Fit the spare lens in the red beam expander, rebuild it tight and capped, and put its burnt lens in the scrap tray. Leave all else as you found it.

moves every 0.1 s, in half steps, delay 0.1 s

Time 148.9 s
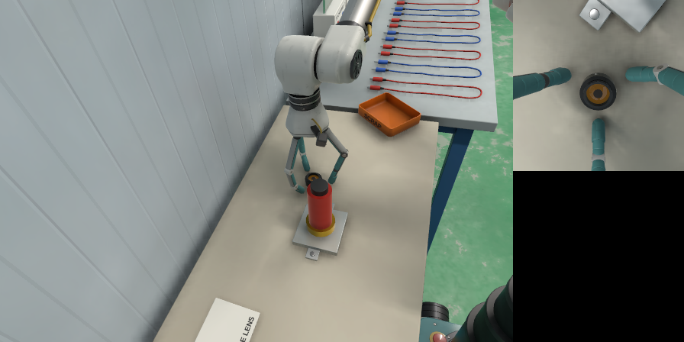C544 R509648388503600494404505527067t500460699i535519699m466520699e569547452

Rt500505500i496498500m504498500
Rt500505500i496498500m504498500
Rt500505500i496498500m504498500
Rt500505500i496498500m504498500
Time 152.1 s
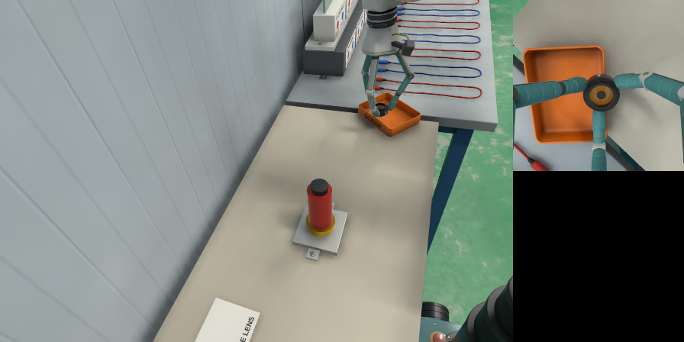C544 R556636430506599488401507510032t500480699i521512699m480512699e641571456

R535510527
R517506511502496499500
hold
hold
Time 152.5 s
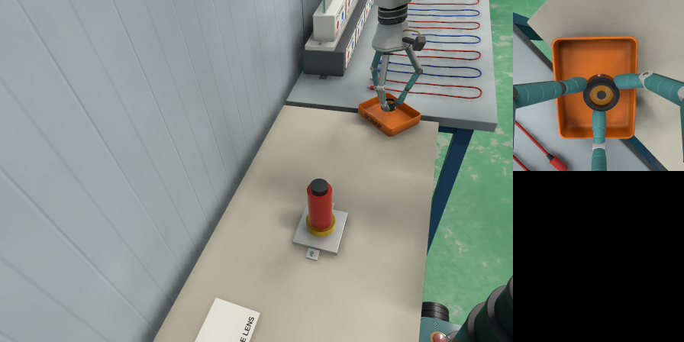C544 R563638437507599489401507507032t500480699i521512699m480512699e649577452

hold
hold
R500510500502498499500
R502524504503496501500
R501538506504494503500
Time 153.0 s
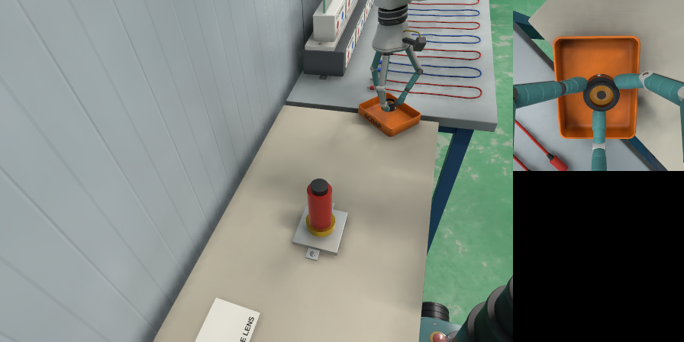C544 R563639437507599489401508507032t500480699i521512699m480512699e649577452

R501544506e517496493
R501540502502496504500e515492494
R502532499e509496495
R502520499e507496496
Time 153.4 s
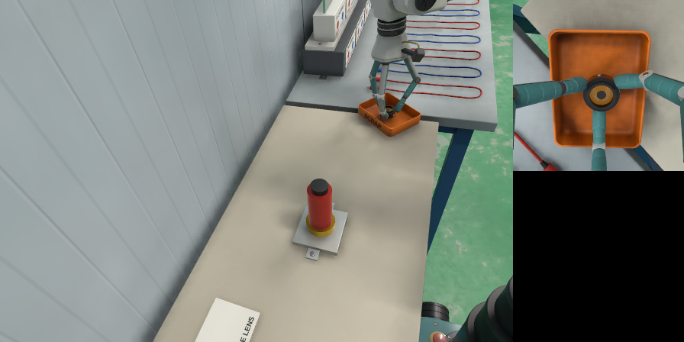C544 R563645438506599491400507504032t500480699i521512699m480512699e650576451

Re507500496
hold
R501498497
hold
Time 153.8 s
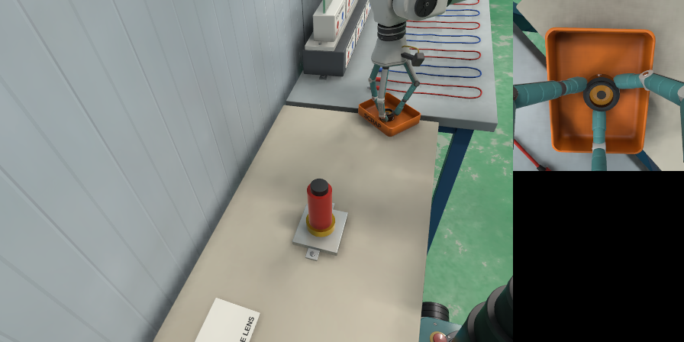C544 R563647438506599491400506504032t500480699i521512699m481512699e651575451

Rt500506499i489495497
Rt500504499i492496498m507496498
Rt500502499i497499499m502499499
Rt500500499i501500500m500501500
Rt500499500i501501500m499501500
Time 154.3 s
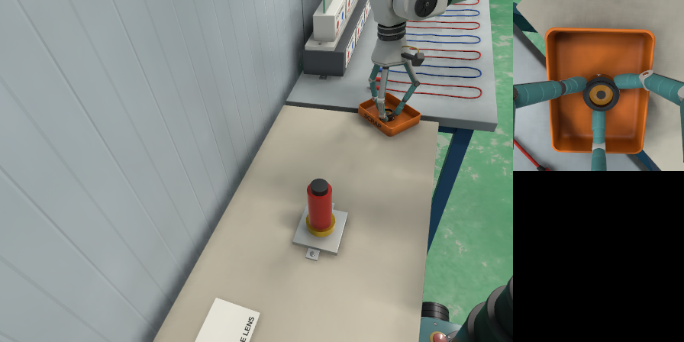C544 R563647438506599491400506504033t500480699i522512699m480512699e651575451

R501496497t500498500i502501500m499501500
R501482497t500497500i502501500m498501500
R501460497t500493500i504503500m495503500
R501430497t500488500i509505500m490505500
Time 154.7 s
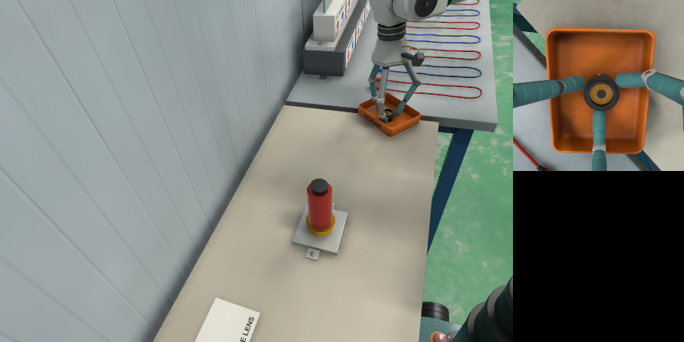C544 R563647438506599491400506504037t500478699i524513699m479513699e651575451

R501402497t500484500i513507500m486507500e495502503
R501380497503500501500t500486500i511506500m488506500e489502506
R501366497504500503500i506504500e484498509
R503360496506500503500t500496501e476490511
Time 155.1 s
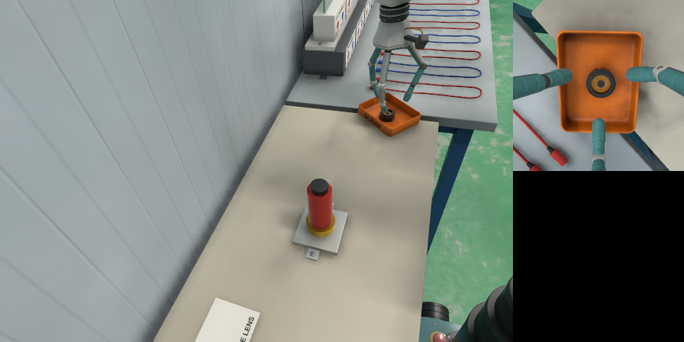C544 R563635438505599491400505504069t500460699i536521699m465521699e650575451

R503364494507500505500
R503384494509500504500
R503410494
R503442496505500502500
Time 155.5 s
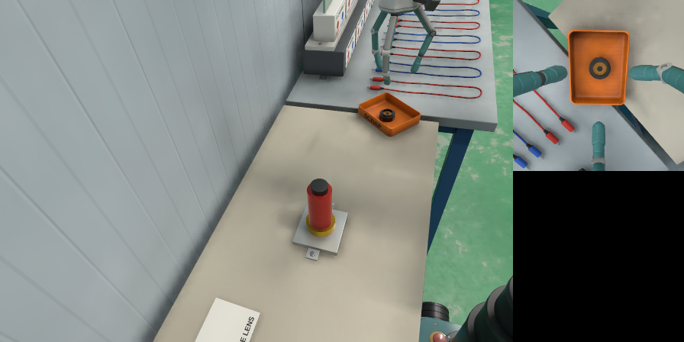C544 R563615438502600495400503504076t500456700i538522699m462522699e646573453

hold
hold
hold
hold
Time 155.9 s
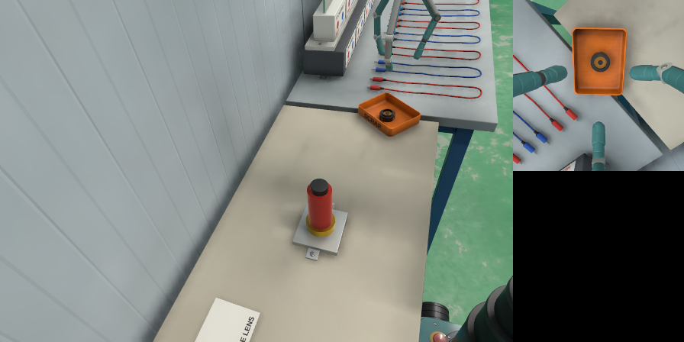C544 R563608438502600497400502504076t500456700i538522699m462522699e645571454

hold
hold
hold
hold
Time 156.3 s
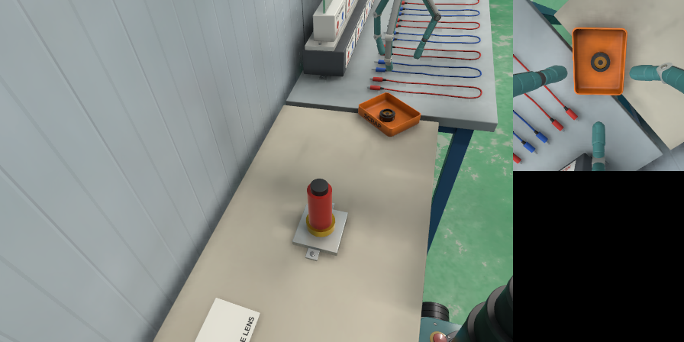C544 R563608438502600497400502504076t500456700i538522699m462522699e644571454

hold
hold
hold
hold
